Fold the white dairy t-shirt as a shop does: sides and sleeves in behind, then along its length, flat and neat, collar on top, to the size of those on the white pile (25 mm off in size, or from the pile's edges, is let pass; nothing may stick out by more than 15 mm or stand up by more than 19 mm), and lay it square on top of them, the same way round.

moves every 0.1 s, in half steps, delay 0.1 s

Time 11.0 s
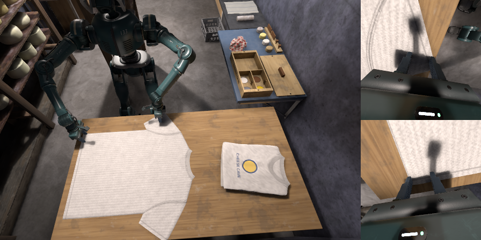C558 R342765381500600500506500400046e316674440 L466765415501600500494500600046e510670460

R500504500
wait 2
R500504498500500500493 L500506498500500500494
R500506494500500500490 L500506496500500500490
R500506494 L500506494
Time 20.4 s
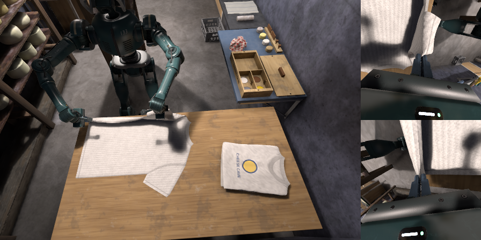C558 R347751406497590543505543410004e313672441 L473726402497590543495457590004e495664450

hold
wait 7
R500500502 L500500502 B501500500
R500500504 L498500504 B502500500
R498500504 L498500506 B503500500
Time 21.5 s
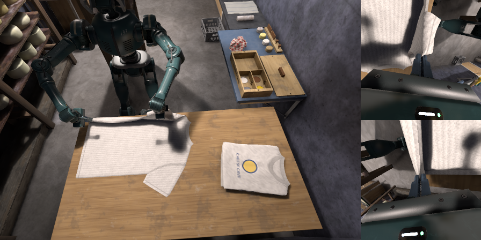C558 R347751406497590543505543410004e313672441 L473726402497590543494457590004e495664450

R498500506 L499500508 B504500500
R497500508 L499498508 B504500500
R497500510 L497500510 B505501500
R497500514 L497500512 B506501500
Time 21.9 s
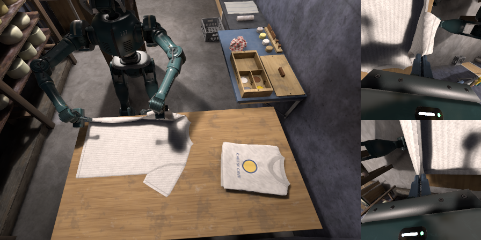C558 R347751406497590543505543410004e312672440 L473726402497590543494457590004e497664449

R497500514 L499500514 B507501500
R497500514 L497500516 B508501500
R497500518 L495500518 B509501500
R497500518 L497500518 B510501500
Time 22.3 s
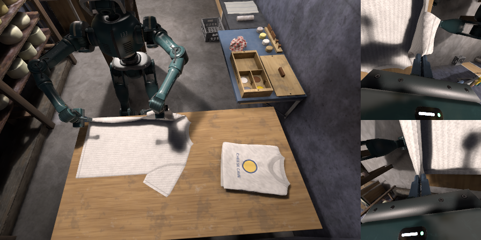C558 R347751406497590543505543410004e310671438 L473726403497590543495457590004e500663448

R496500520 L496500520 B510501500
R494500522502500500500 L496500522 B511502500
R494500524 L496498522 B511502500
R494500524 L496498522e513486511 B512502500
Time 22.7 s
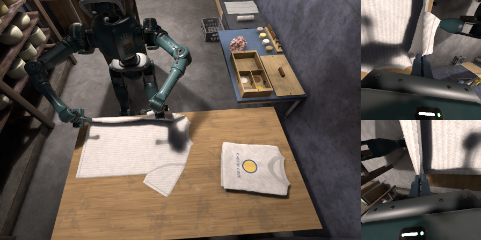C558 R347751406497590544505544410004e307670436 L473726403497590543495457590004e505662446

R494500524 L496500526e513490509 B513502500
R494500526 L494500528 B514502500
R494500528e483488513 L494500528 B514501500
R494500528 L494500528 B514501500
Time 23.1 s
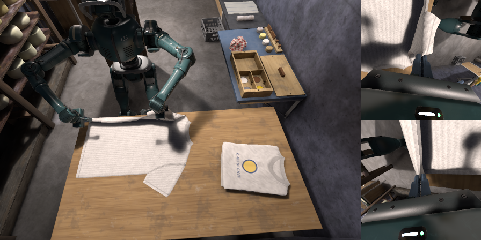C558 R347751406497590544505544410004e305670433 L473726402497590543495457590004e509661443

R494500530 L494500530 B515502500
R494500530 L496500530 B515502500
R494500530 L496500530 B516502500
R494500532 L494500532 B516502500
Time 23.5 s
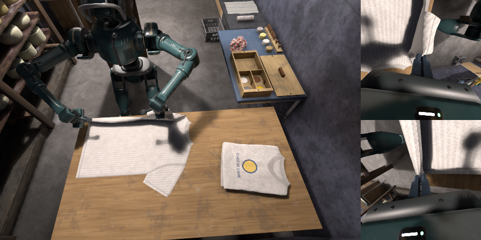C558 R347751406498590544505544410004e302668429 L473726402497590543494457590004e514660440

R494500532 L494498532 B516503500
R494500532 L496498532 B516503500
R493500534 L493500534 B517502500
R492500531 L493500534 B517502501
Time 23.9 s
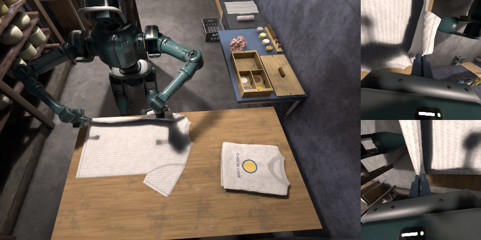C558 R348751406498590544505544410004e299668426 L473726402497590543495457590004e520660436

R492500531 L494500532 B517502501
R493500534 L493500534 B517502500
R493500534 L493500534e511494513 B517502500
R492500531 L494500532e509490513 B517502500
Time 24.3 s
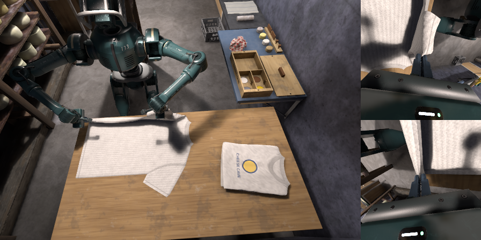C558 R347751406498590544505544410004e297668423 L473726402497590543494457590004e524660432

R493500534 L493500534e509494513 B517502500
R493500534 L493500534e511502513 B517503500
R492500531 L494498532 B517503500
R494500530 L496500532 B516502500
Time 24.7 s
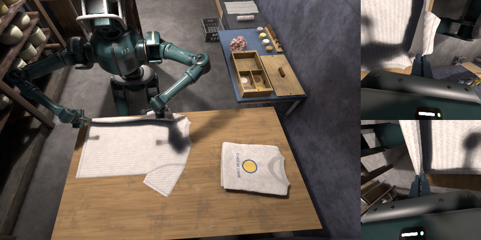C558 R348751406498590544505544410004e294668420 L473726402497590543494457590004e528659428

R494500532 L494500532 B516502500
R494500532 L494500530 B516502500
R494500530 L496500528 B516502500
R494500528 L496500530 B515502500
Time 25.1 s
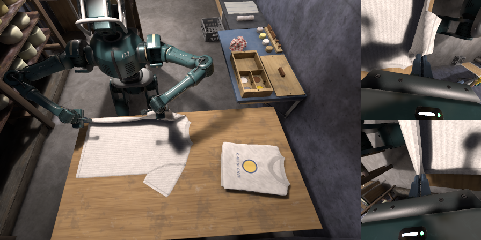C558 R348751405498590544505544410004e293668417 L473726402497590543494457590004e532659423

R494500528 L494498530 B514502500
R494500528e491496515 L494498528 B514502500
R494500526 L494500526 B513502500
R494500524 L496500524 B513501500
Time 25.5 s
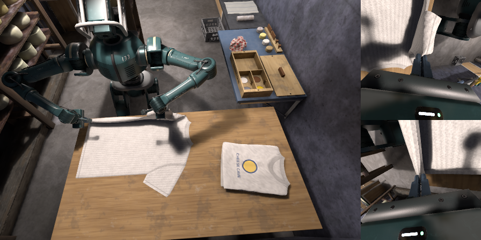C558 R348751405498590544505544410004e291668414 L473726402497590543494457590004e535659419

R494500526 L496500524 B512501500
R494500524 L494500522 B512501500
R494500522 L496500522 B511502500
R496500520 L496500520 B510502500
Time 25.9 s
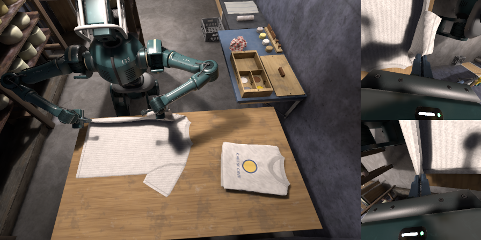C558 R348751405498590544505544410004e290669413 L473726402497590543494457590004e537660416

R497500518 L497498518 B509501500
R495500516 L497498518e504494506 B509501500
R495502516 L497500514e502492504 B508501500
R497500514 L497500514 B507501500
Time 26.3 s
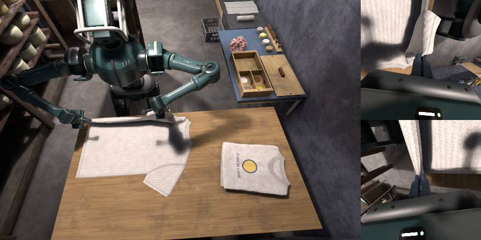C558 R347751405498590544505544410004e289669412 L473726401497590543494457590004e539659413

R499500512500498502500 L497500512 B506501500
R499500510 L497500510 B505501500
R499500508500500500500 L499500508 B504500500
R498500506 L499500508 B504500500
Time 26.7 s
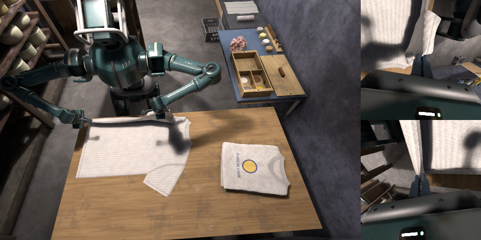C558 R348751405497590544506544410004e289669411 L473726401497590543494457590004e540659411

R498500506
L500500502 B502501500
R500500502
hold
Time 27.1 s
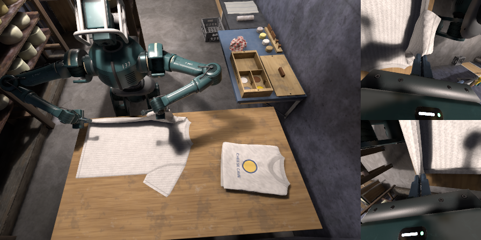C558 R348751405497590544505544410004e289670411 L473726401497590543494457590004e540659410

hold
hold
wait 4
E500502
E500519
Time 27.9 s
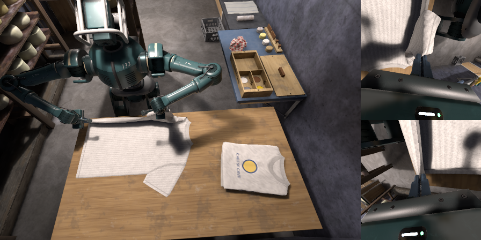C558 R348751405497590544505544410004e289670411 L473726401497590543494457590004e540659410

E499548
E498576
E498589
E498579
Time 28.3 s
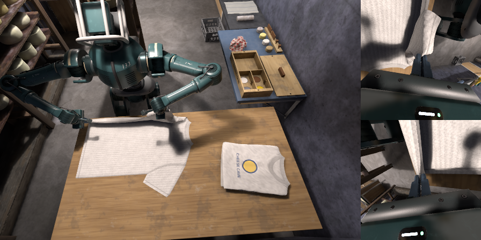C558 R348751405497590544505544410004e289670411 L473726401497590543494457590004e540659410

E499551
hold
hold
hold
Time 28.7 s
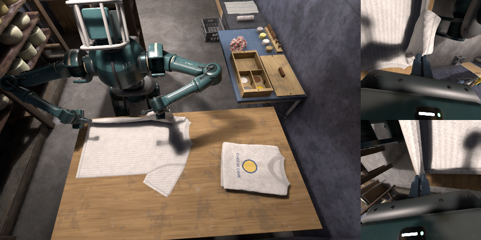C558 R348751405497590544505544410004e289670411 L473726401497590543494457590004e540659410

hold
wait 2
R498502500502500500500 L498504496502500500500
R496502498 L495506490504502500500
R496504496504500500500e500508500 L497510484506502500500e493502485
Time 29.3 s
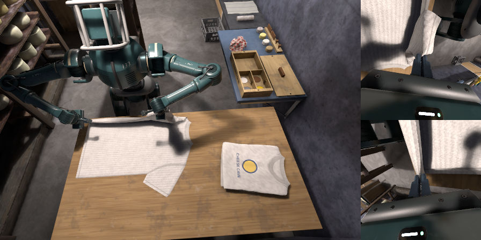C558 R348751405497590544505544410004e289670411 L473726401497590544495456590004e540659409

R498504496506500500500e503510492 L499512482506500500500
R500506496508500501500 L502514478506500500500
R500506494508500501500 L502518476508500501500
R500508494510502501500 L502522474510500501500
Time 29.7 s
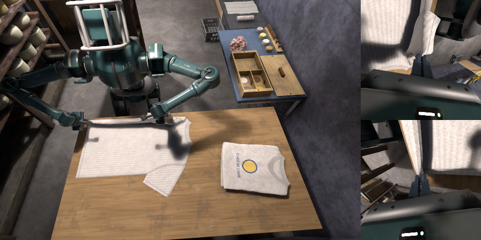C558 R347752404497588548505548413004e290671409 L473729396497588548495452587004e538660406

R500508496510500501500 L502526474510500501500
R500508496512500501500 L502528474510500501500
R500510494512500501500 L500530474510500501500
R500510496512500501500 L500532474510500501500
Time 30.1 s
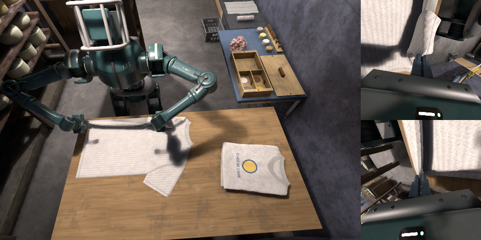C558 R347754402497583555504555417004e292672404 L473735391497583555496445583004e534663400

R500510496512500501500 L502534474512500501500
R500510496512500499500 L502536478512500501500
R502510498512500499500 L501538480512500499500
R500510498510500501500 L501536482510500499500
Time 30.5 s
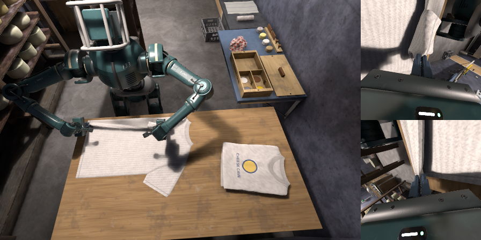C558 R347756402497578563505563422004e295673400 L474743385496578563496437578004e529669395

R500510498510500503500 L501536486510500501500
R500510500512500501500 L501536490510500501500
R500508498510500501500 L501534490510500501500
R500508498510500501500 L499530492510500501500
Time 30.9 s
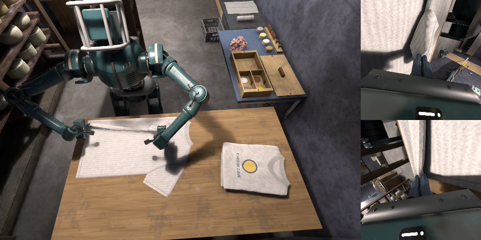C558 R347758401496572569504569428004e298675396 L474750382496572569496431572004e524674390

R500508500508500501500 L500528494508500501500e477516484
R500506500508500501500 L500526498506500500500
R500506500506500500500 L500522498506500500500
R500504500504500500500 L500518498
